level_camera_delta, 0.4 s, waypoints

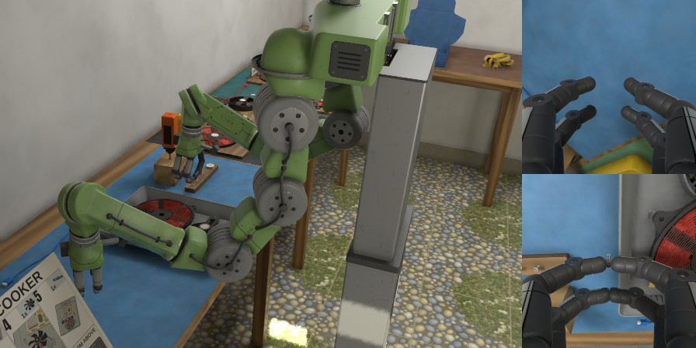R -172 831 1553, -7 100 3, -35 0 -94, 3, tips 19 -9 131, 18 10 131, -18 6 130, -18 -6 130. L -341 831 1051, -12 96 26, 33 29 -90, 30, tips 19 23 147, 18 -23 147, -18 -23 146, -18 23 147. Base. Camera 925, 3 46 89, 100 -6 0

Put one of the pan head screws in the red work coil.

R508507424501480504497t500504498i500494497m500496498r500504498 L500499501500500500499t500499500i500500500m500500500r500499500 B500500500
